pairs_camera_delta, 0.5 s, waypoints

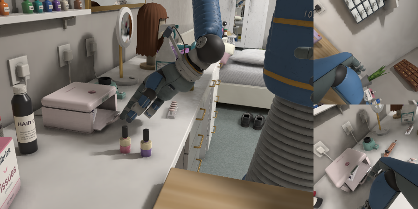R -87 30 907, -66 73 -16, -24 -1 97, 74, tips 27 7 198, 26 143 200, 11 70 119, -19 65 106. L 315 -88 585, -97 -12 22, 25 -33 91, 154, tips 26 17 196, 37 -167 199, 7 -168 200, -22 -169 194. Camera 1169, 2 -93 -35

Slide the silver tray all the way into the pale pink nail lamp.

R: position x=-6 y=-1 z=+2 grip=+1 index index_x=+1 index_y=+0 index_z=+0 middle middle_x=+0 middle_y=+0 middle_z=+0 ring ring_x=+0 ring_y=+0 ring_z=-1 | L: position x=+0 y=+0 z=+0 rotation rx=+0.0 ry=+0.0 rz=+0.1
